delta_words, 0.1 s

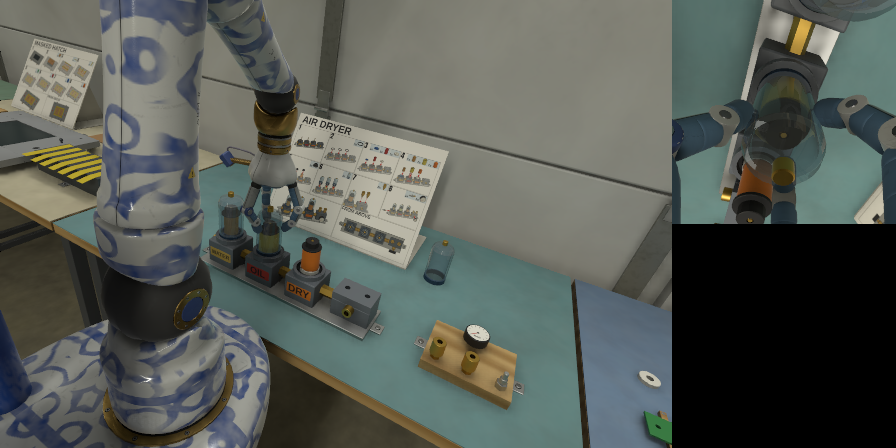R -84 370 647, 0 100 -1, 65 1 76, 44, tips 0 -30 146, 27 15 146, -25 15 146. Base. Camera 510, 6 48 87, 99 -13 0

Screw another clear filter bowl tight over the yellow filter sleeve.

R up 1 cw 26 close 15t500519493i475486488m522488489 B500500500
